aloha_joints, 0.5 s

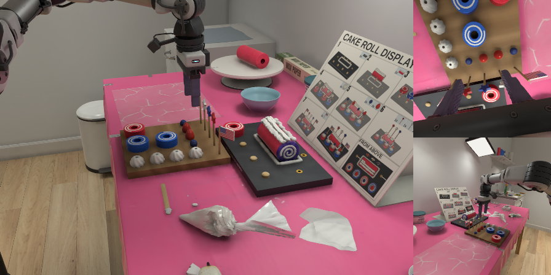R joints -73 106 91 112 -104 -82 -37, 680 131 903, 1 1 -100, 2 100 1, 67. Torso joints 582. Base. Camera 455 -801 1280, 24 86 -46, 96 -28 -1
[-1.281, 1.858, 1.594, 1.956, -1.817, -1.436, -0.639, 0.61, 0.582, 0.000, 0.000, 0.000]

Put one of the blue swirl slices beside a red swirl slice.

[-1.423, 1.801, 1.686, 2.195, -1.687, -1.341, -0.729, 0.61, 0.580, 0.000, 0.000, -0.001]
